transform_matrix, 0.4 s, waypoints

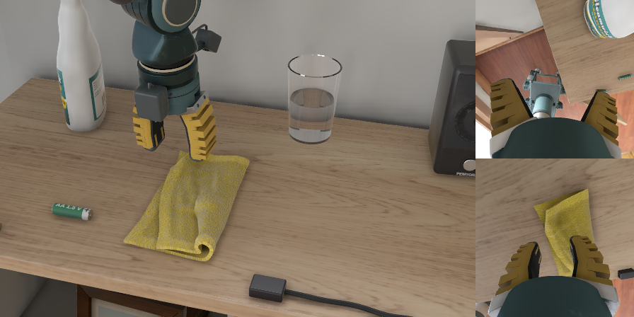R 652 -368 867, 9 3 -100, 35 -94 0, 46. L 547 -26 1000, 0 0 -100, 0 -100 0, 87. Camera 198 -884 1292, 62 56 -55, 67 -74 1
right matrix: 0.932 0.353 0.088 0.652 0.352 -0.936 0.029 -0.368 0.093 0.004 -0.996 0.867; gripper: 0.046
left matrix: 1.000 0.000 -0.001 0.547 0.000 -1.000 0.000 -0.026 -0.001 0.000 -1.000 1.000; gripper: 0.087

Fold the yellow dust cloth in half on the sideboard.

right matrix: 0.672 0.738 0.056 0.589 0.735 -0.674 0.065 -0.436 0.086 -0.002 -0.996 0.873; gripper: 0.053
left matrix: 1.000 0.000 0.000 0.546 0.000 -1.000 0.000 -0.027 0.000 0.000 -1.000 1.000
